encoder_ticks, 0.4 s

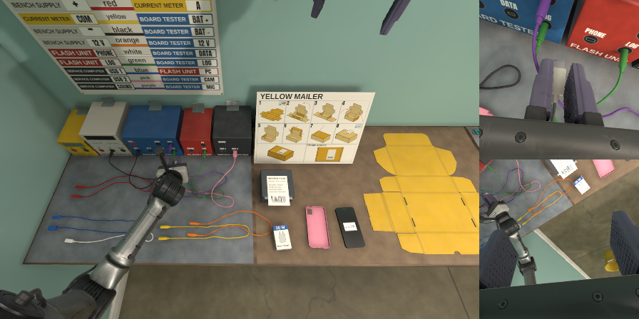R joints 126 -8 -125 38 -39 98 -142, 613 25 643, 0 0 -100, 0 -100 0, 94. L joints -10 17 -1 108 -24 -56 -130, 455 402 108, 69 47 -55, 56 -83 -1, 15. Torso joints 492. Base. Camera 219 28 823, 43 21 -88, 43 -90 0
3477,1955,629,2476,1606,3158,431,94,1936,2242,2042,3277,1779,1412,569,15,492,0,0,2048

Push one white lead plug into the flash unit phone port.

3477,1956,629,2476,1606,3158,431,94,2025,2268,1984,3114,1825,1535,553,0,492,0,0,2048
